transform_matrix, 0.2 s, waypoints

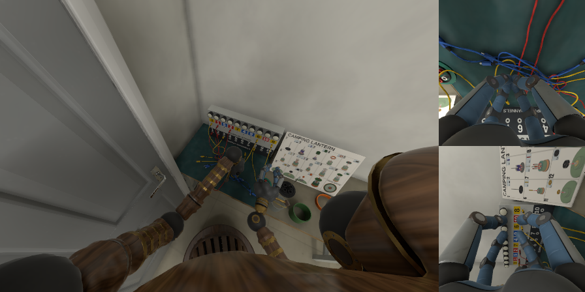R 405 -364 215, 81 -59 0, 42 57 -71, 36, tips 0 -28 179, 28 0 179, 0 28 179, -27 0 179. L 520 -192 57, 17 -13 -98, -13 98 -15, 0, tips 0 9 180, 9 -1 180, 0 -10 180, -9 -1 180. Base. Head -10 54. Camera 104 -15 945, 57 -10 -81, -18 -98 0
right matrix: -0.420 0.419 0.805 0.405 -0.569 0.569 -0.593 -0.364 -0.707 -0.707 0.000 0.215; gripper: 0.036; thumb: 0.000 -0.028 0.179; index: 0.028 0.000 0.179; middle: 0.000 0.028 0.179; ring: -0.027 0.000 0.179
left matrix: -0.976 -0.134 0.172 0.520 -0.157 0.979 -0.129 -0.192 -0.151 -0.153 -0.977 0.057; gripper: 0.000; thumb: 0.000 0.009 0.180; index: 0.009 -0.001 0.180; middle: 0.000 -0.010 0.180; ring: -0.009 -0.001 0.180
base: 0.000 0.000 0.000
head: -0.183 0.948

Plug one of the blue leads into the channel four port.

right matrix: -0.419 0.419 0.805 0.405 -0.570 0.569 -0.593 -0.364 -0.707 -0.707 0.000 0.215
left matrix: -0.979 -0.102 0.178 0.525 -0.129 0.981 -0.144 -0.191 -0.160 -0.164 -0.973 0.095; thumb: 0.000 0.011 0.176; index: 0.008 0.000 0.174; middle: 0.000 -0.008 0.174; ring: -0.007 0.000 0.174
head: -0.182 0.947
